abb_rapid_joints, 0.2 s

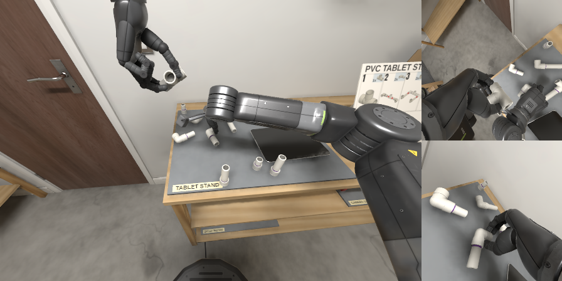R joints 104 20 -87 98 49 -82 60, 589 -12 61, 19 -16 -97, 95 29 14, 20, tips 16 28 125, 24 63 126, 6 63 125, -10 41 61, -22 40 55. L joints 142 24 -103 72 127 -108 142, 502 102 274, -1 -60 -80, 7 -80 60, 31, tips 17 -19 125, 23 -67 125, 6 -62 123, -10 -43 56, -22 -42 51. Torso joints 176. Base. Head 0 35. Camera 170 1 409, 71 0 -71, 0 -100 0
T_ROB_R: MoveAbsJ [104.2,20.1,-87.5,98.4,49.2,-81.6,60.5], vmax, fine, tool0;
T_ROB_R: g_MoveTo 20.3;
T_ROB_R: Set_thumb [15.8,27.9,124.7];
T_ROB_R: Set_index [23.5,63.0,125.7];
T_ROB_R: Set_middle [6.2,63.4,125.2];
T_ROB_R: Set_ring [-10.2,41.2,61.1];
T_ROB_R: Set_little [-21.8,40.1,55.4];
T_ROB_L: MoveAbsJ [141.9,23.8,-102.9,71.7,127.0,-108.5,142.3], vmax, fine, tool0;
T_ROB_L: g_MoveTo 30.8;
T_ROB_L: Set_thumb [16.9,-18.7,124.6];
T_ROB_L: Set_index [23.3,-66.8,124.5];
T_ROB_L: Set_middle [6.1,-62.2,123.5];
T_ROB_L: Set_ring [-10.3,-43.4,56.2];
T_ROB_L: Set_little [-22.1,-42.2,51.0];
Set_torso [176.0];
Set_base [0.0,0.0,0.0];
Set_head [0.0,34.9];

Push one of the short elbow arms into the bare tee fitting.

T_ROB_R: MoveAbsJ [103.4,20.2,-88.1,98.5,48.2,-81.0,61.2], vmax, fine, tool0;
T_ROB_R: g_MoveTo 5.4;
T_ROB_R: Set_thumb [16.8,32.5,123.8];
T_ROB_R: Set_index [22.6,58.1,123.8];
T_ROB_R: Set_middle [6.2,64.3,125.2];
T_ROB_R: Set_ring [-10.3,41.1,60.8];
T_ROB_R: Set_little [-21.1,40.1,55.0];
T_ROB_L: g_MoveTo 15.8;
T_ROB_L: Set_thumb [18.9,-29.1,123.6];
T_ROB_L: Set_index [22.2,-59.0,123.2];
T_ROB_L: Set_middle [6.0,-63.2,123.6];
T_ROB_L: Set_ring [-10.4,-43.6,56.1];
T_ROB_L: Set_little [-21.3,-41.5,51.7];
Set_head [-0.1,35.0];
